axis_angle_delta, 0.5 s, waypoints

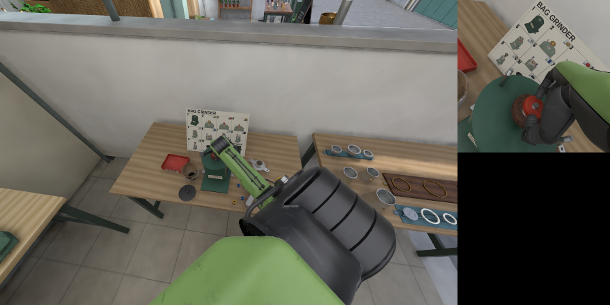R 529 -312 215, 0 0 -100, 89 -47 0, 17, tips 17 24 106, 17 68 108, 6 43 66, -10 41 58. Base. Head -40 53. Camera 107 -48 893, 46 -38 -80, -64 -77 0

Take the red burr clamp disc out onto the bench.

position: 0.6 -4.4 2.5; rotation: 0.01 -0.01 -1.00 9.9; gripper: 0.2; thumb: 0.0 0.2 -0.1; index: 0.1 -0.6 -0.2; middle: 0.0 0.1 -0.3; ring: 0.0 0.1 -0.2
base: 0.0 0.0 0.0
head: 0.2 0.0
